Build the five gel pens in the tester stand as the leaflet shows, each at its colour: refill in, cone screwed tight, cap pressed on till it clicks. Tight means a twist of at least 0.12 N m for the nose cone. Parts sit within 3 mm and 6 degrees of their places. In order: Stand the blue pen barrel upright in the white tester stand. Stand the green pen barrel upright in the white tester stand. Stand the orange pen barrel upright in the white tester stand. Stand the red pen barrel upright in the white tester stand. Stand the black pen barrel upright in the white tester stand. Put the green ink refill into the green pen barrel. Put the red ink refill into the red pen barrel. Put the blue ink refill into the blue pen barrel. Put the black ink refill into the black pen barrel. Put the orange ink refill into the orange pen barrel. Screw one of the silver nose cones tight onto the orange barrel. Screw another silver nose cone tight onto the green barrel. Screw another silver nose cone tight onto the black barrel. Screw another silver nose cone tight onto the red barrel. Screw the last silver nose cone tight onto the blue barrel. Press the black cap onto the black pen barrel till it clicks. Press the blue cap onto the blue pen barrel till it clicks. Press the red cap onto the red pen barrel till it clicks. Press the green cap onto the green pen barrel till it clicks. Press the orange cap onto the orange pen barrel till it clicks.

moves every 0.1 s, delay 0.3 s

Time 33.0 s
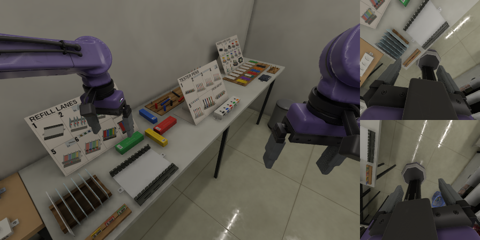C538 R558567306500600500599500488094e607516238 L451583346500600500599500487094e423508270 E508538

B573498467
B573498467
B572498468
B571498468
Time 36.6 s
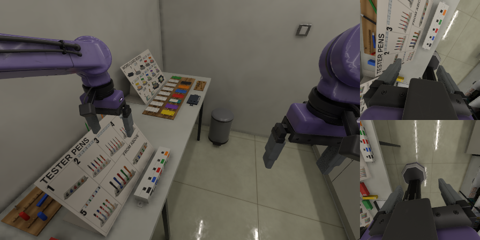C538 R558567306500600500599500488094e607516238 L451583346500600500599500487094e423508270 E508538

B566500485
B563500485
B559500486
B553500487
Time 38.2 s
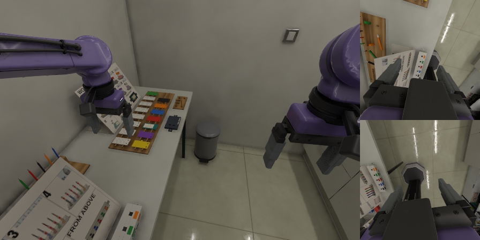C538 R559567305500600501599500487094e607516237 L452582347500600500599500486094e423508271 E508539

E575541
hold
hold
hold
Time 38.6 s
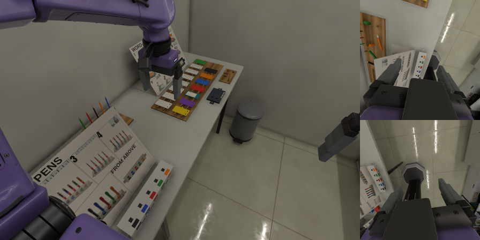C548 R580564285500600500589500455094e603513205 L493579359500600500589500455094e440505297 E527549

hold
hold
hold
hold
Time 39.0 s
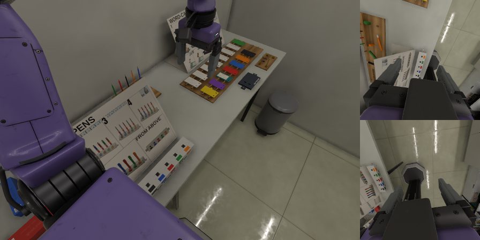C553 R587563274500600500582500442094e598511191 L512578360500600500581500442094e451503307 E536554

L488499509499500501460
L475499519498500501460
L457501527497499502460
L445505530496499503467
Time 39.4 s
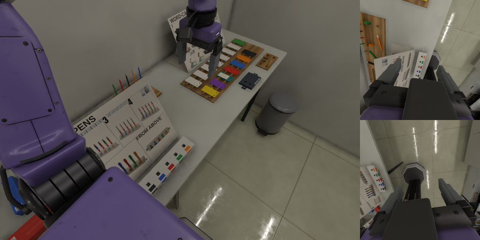C553 R587563274500600500581500442094e598511191 L512578361500600500581500442091e451503307 E536554

L435509527495499503500e470511511
L431513522494499504500e467513510
L428517516494499504500
L428521511494500505500e478507500
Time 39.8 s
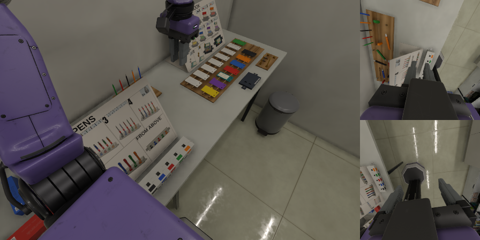C553 R587563274500600500581500442094e598511191 L496579370497600496582500442021e445505310 E536554

L428525505494500505500e495497494
L428527501494499505500e504494493
L429528497494499505500e503496496
L431531493493499506500e502500501
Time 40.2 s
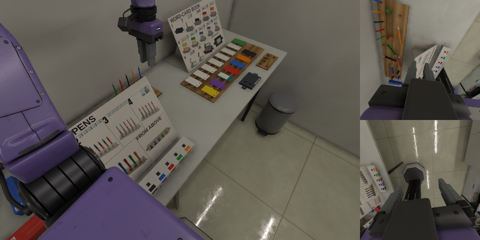C553 R587562274500600500581500442094e598511191 L470585376493599488582499443021e434510312 E536554

L432534490493499506500e510500505
L433536487493499506500e520500509
L435538484494499505500e526502514
L438539481494499505500e528507520
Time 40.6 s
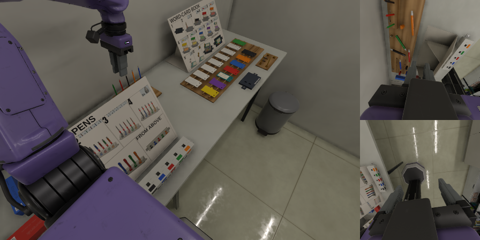C553 R587563274500600500581500442094e598511191 L445596374488597479583498444021e434509311 E536554

L440541479494499505500e519513523
L441543477494500506500
L444546473494500506500
L447549470494500505500
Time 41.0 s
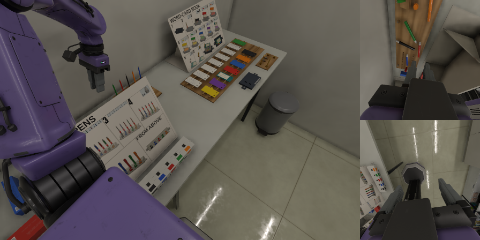C553 R587563274500600500581500442094e598511191 L421610368483594471584498446021e441510316 E536554

L453550468495499505500
L458550467496499504500
L465546468496500504500
L472542470497500503500
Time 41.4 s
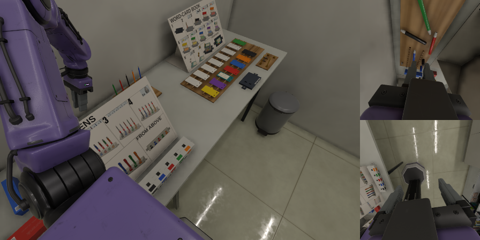C553 R587562274500600500581500442094e598511191 L401627358478590463584499446021e439517324 E536554

L479535475498500503500
L486529481499500502500
L492517489
L497508495
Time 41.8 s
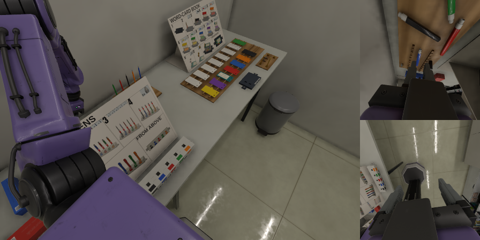C553 R587562274500600500581500442094e598511191 L389644347474587458585499447021e433527330 E536554

hold
hold
hold
L498508497
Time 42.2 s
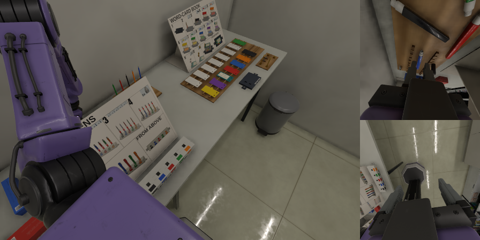C553 R587562274500600500581500442094e598511191 L386650343473587458585500447021e431532333 E536554

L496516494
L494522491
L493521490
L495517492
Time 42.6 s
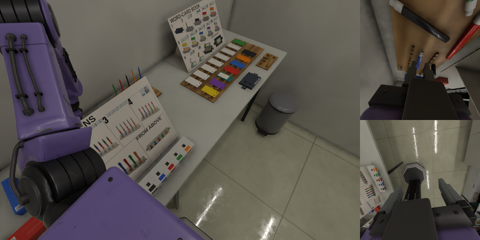C553 R587562274500600500581500442094e598511191 L386652343473587458585500447021e431532333 E536554

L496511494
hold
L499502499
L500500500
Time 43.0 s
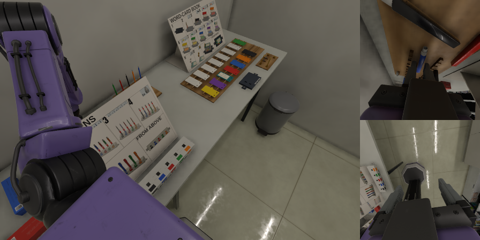C553 R587562274500600500581500442094e598511191 L384659339473587458585500447021e429537335 E536554

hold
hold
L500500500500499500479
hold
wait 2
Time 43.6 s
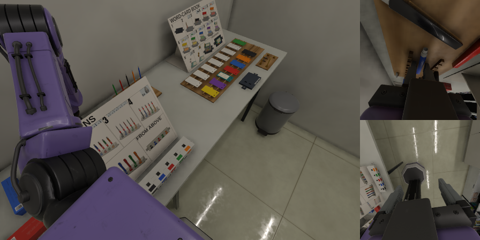C553 R587562274500600500581500442094e598511191 L383660339473587458585500447021e428538335 E536554

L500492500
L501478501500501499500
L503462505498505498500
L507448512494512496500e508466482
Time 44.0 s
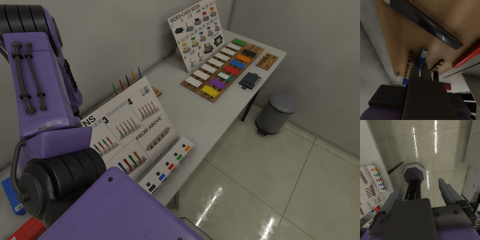C553 R587562274500600500581500442094e598511191 L383660339474587457585500448011e428539335 E536554

L512439517491519493500e510464479
L517434519489523491500e511463476
L522433517487525490500e517466476
L526433514486526490500e526469479
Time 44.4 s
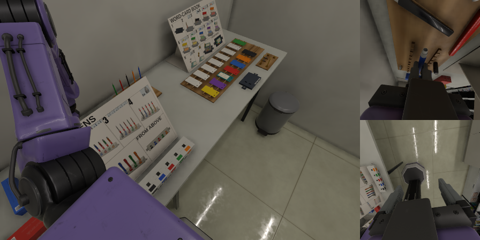C553 R587562274500600500581500442094e598511191 L384648341473586457582497442011e430530331 E536554

L531434511485527489500e535473481
L536435508484528488500e542475482
L540437505483529487500e544479481
L544439503482529486500e545482479
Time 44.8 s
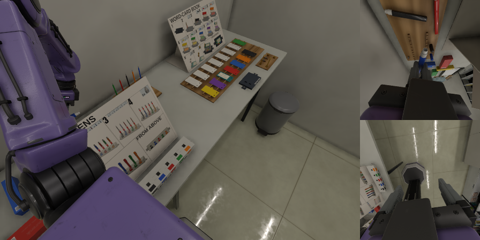C553 R587563274500600500581500442094e598511191 L391624347469583454559479422011e437517323 E536554

L547442500481529485500e544486478
L550445497480529484500e541488476
L553449493480529483500e540491475
L557454490479529483500e536492474
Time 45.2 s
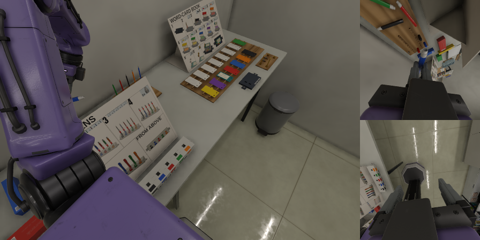C553 R587563274500600500581500442094e598511191 L405601350464579450524456413011e452508315 E536554

L559459486479529483500e538496473
L562465483478529482500e531497473
L564473480478528482500
L566481476477527481500
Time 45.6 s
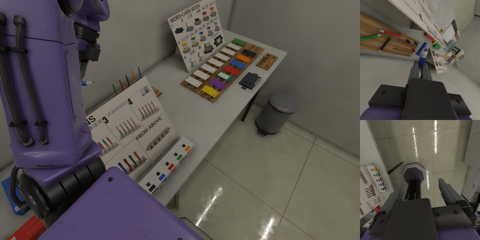C553 R587562274500600500581500442094e598511191 L424582348461574446482436425010e467504305 E536554

L565493472477526481500
L563505468476526481500
L559519466477525481500
L553532465477524481500
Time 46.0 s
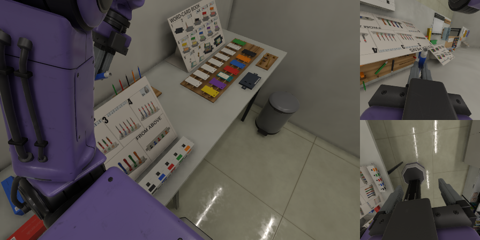C553 R587562274500600500581500442094e597511191 L447571341456569442445429457010e476502295 E536554

L544545465477522481500
L535554467477521480500
L527560469478520481500
L520564471479520481500e501518543
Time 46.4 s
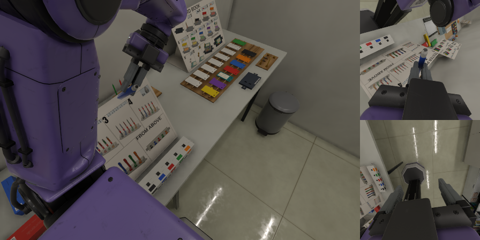C553 R587562274500600500581500442094e597511191 L469576330451562439422438499010e478502292 E536554

L514566473480518482500e505525545
L508567475481517482500e508531546
L504563478483514484500e508534544
L501557481486512486500e508535538
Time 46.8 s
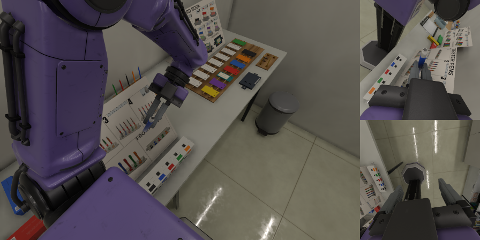C553 R587562274500600500581500442094e598511191 L480597318448556435415462536010e477506304 E536554

L499548486489509489500e508532530
L498539490492506492500
L499527493496504495500
L500515496
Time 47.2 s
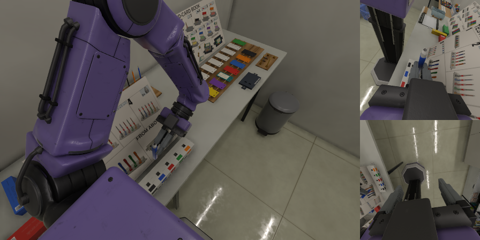C553 R587563274500600500581500442094e598511191 L481620310446551433419489557010e481518320 E536554

L500505499
hold
hold
hold
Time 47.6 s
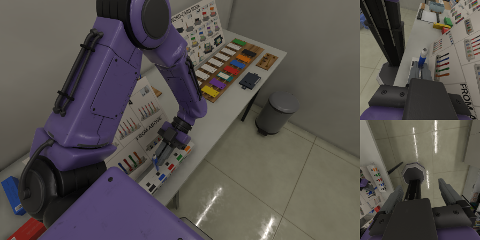C553 R587563274500600500581500442094e598511190 L481631307445550433422500563010e483527326 E536554

L500500500
L499502500
L499504499499500499500
L499506499
L499506500
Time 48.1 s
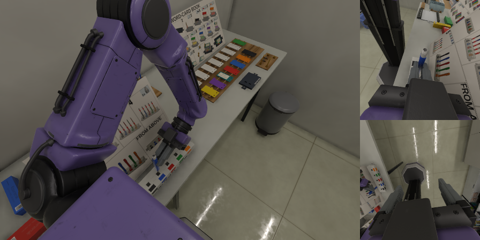C553 R587563274500600500581500442094e598511191 L481631307445550433422500563010e483527326 E536554

L499506500
L500506500
L500506500
L500507500
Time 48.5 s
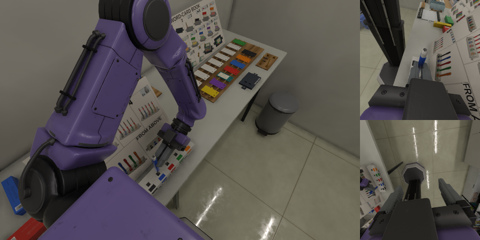C553 R587563274500600500581500442094e598511191 L481633307446550433422501563010e483528328 E536554

L500507500
L500507500
L500506500
L500506500
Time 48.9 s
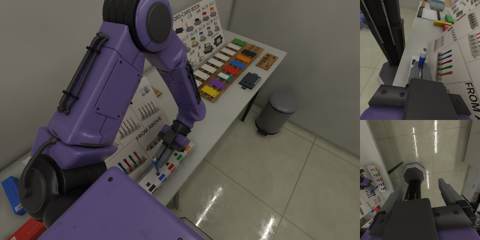C553 R587563274500600500581500442094e598511191 L481636307446550433422501563010e484530329 E536554

L500506500
L500506500
L500506500
L500506499
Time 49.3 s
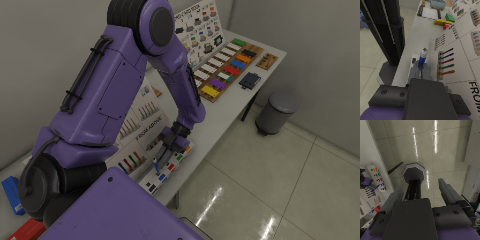C553 R587563274500600500581500442094e598511191 L481638307446550432422501563010e484532330 E536554

L500506499
L500506500
L500504500
hold
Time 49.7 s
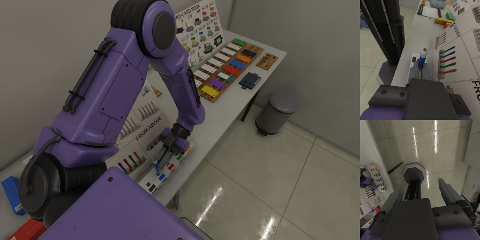C553 R587563274500600500581500442094e598511191 L481640307446550433422501563010e485534330 E536554

hold
hold
L500500500501500500517
hold
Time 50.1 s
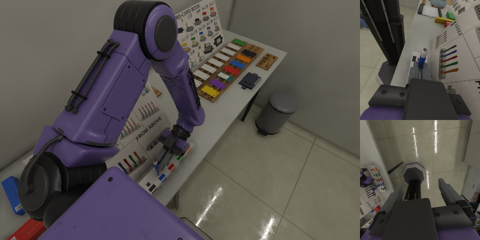C553 R587563274500600500581500442094e598511191 L481642307446550432422501563010e485535331 E536554

hold
hold
L500492500e500493496
L500477500e494481491
L500462507505497503500e491467482
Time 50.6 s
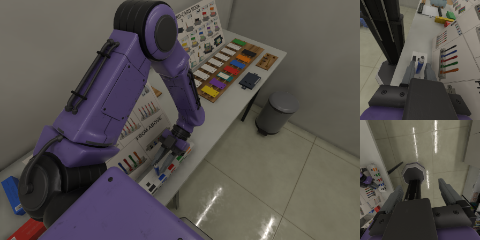C553 R587563274500600500581500442094e598511191 L481642307446550433422500563027e485535331 E536554

L500452519513491508500e490458472
L500448531521485513500
L498447537526481516500
L495449538528479518500
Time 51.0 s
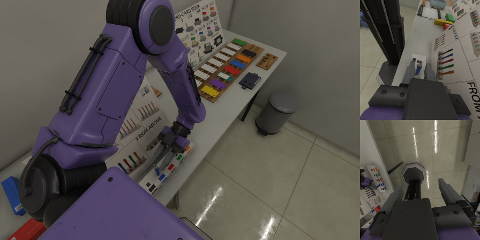C553 R587563274500600500581500442094e598511190 L481635307446551433422499562027e484529327 E536554

L492452537529478517500
L489456536528476517500e502478461
L487458536528475516500e504484464
L485461536527474515500e505488469
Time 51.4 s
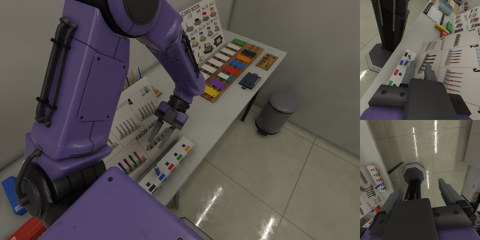C553 R587563274500600500581500442094e598511191 L480616320450561439414468539027e481513314 E536554

L483463535527473513500e504491474
L480466534527472512500
L476469534526472512500
L474473533525471511500
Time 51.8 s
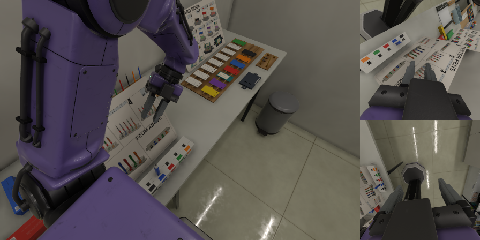C553 R587562274500600500581500442094e598511191 L476601333454572448417445496027e481506301 E536554

L471477533524470510500
L468482532524469508500
L464488531524468507500e502502504
L462496529523468506500
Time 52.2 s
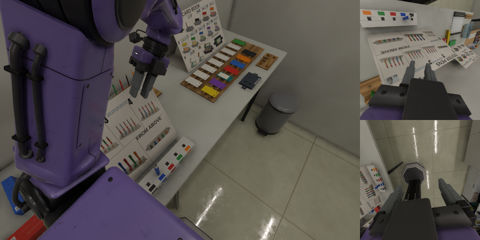C553 R587562274500600500581500442094e598511191 L467589345460582458435443449027e482504295 E536554

L460505526522467506500
L460514523521467505500
L461521520521466503500
L463528517520466502500
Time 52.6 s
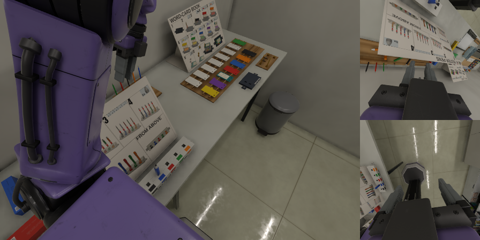C553 R587562274500600500581500442094e598511191 L455584356468589469469459414027e482505296 E536554

L465533513520465501500e497507519
L467538509519464500500e497508520
L469541507518464498500e494508521
L471543505517464497500e489509523
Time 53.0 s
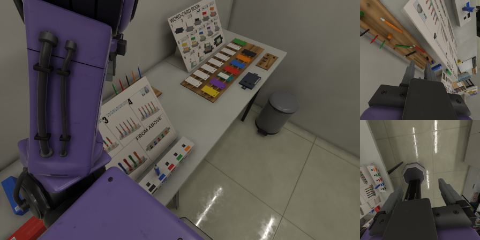C553 R587562274500600500581500442094e598511191 L441591364475595480511483402027e480506302 E536554

L473546503516464496500e485509524
L475549501515464495500e479509525
L476552500515463493500e472510526
L477554498514463492500
